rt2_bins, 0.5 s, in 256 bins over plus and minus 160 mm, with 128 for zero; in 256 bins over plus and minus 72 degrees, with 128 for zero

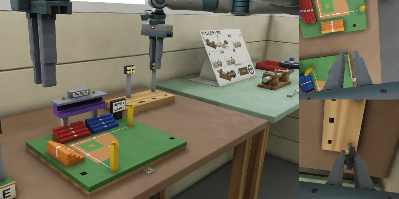R 716 -155 141, 0 0 -100, 100 -8 0, 18. L 471 499 233, 0 0 -100, -100 9 0, 20. Base. Camera -19 803 367, 59 -75 -29, -78 -63 4

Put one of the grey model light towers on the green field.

0 127 130 162 128 128 127 255 128 128 128 128 128 128 216 128 128 128
